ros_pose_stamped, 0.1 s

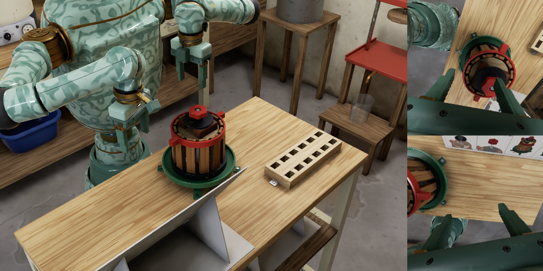R 446 -240 253, 0 0 -100, 26 -97 0, 80. L 401 20 289, 1 -1 -100, 100 8 1, 69. Base. Camera 1147 -752 921, -53 58 -61, 74 67 -1
right_pose: {position: {x: 0.4460, y: -0.2405, z: 0.2530}, orientation: {x: -0.992, y: -0.130, z: 0.000, w: 0.001}}
right_gripper: {position: 0.0796}
left_pose: {position: {x: 0.4005, y: 0.0204, z: 0.2890}, orientation: {x: 0.677, y: 0.736, z: 0.000, w: 0.007}}
left_gripper: {position: 0.0692}
base: {forward: 0.0000, left: 0.0000, turn_left: 0.000}

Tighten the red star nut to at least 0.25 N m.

right_pose: {position: {x: 0.4461, y: -0.2406, z: 0.2530}, orientation: {x: -0.992, y: -0.130, z: 0.000, w: 0.001}}
left_pose: {position: {x: 0.3722, y: 0.0394, z: 0.3010}, orientation: {x: 0.677, y: 0.736, z: -0.003, w: -0.001}}
left_gripper: {position: 0.0755}
base: {forward: 0.0000, left: -0.0001, turn_left: 0.000}
